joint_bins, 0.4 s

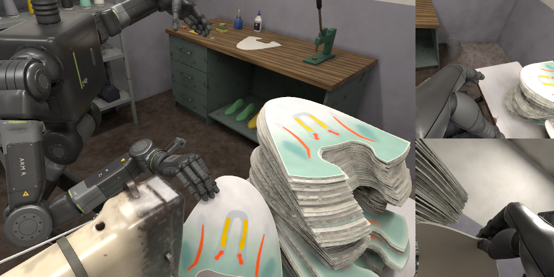R joints 4 36 -25 123 -62 -75 77, 466 -357 251, 70 -55 -45, 35 -28 89, 0, tips 13 41 124, 22 50 125, 3 51 127, -12 47 122, -27 49 110. L joints 108 46 -65 134 74 -92 143, 391 79 500, 36 -69 -62, -80 -57 17, 96, tips 15 12 123, 21 -106 124, 4 -106 125, -13 -107 122, -28 -104 102. Torso joints 330. Camera 470 -834 735, -3 82 -58, 100 4 1

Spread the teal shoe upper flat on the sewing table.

117 107 104 101 91 122 157 0 128 128 128 128 128 128 128 128 128 128 128 128 128 128 128 128 128 128 128 128 128 128 255 128 128 128 128 128 128 128 128 128 128 128 128 128 128 128 128
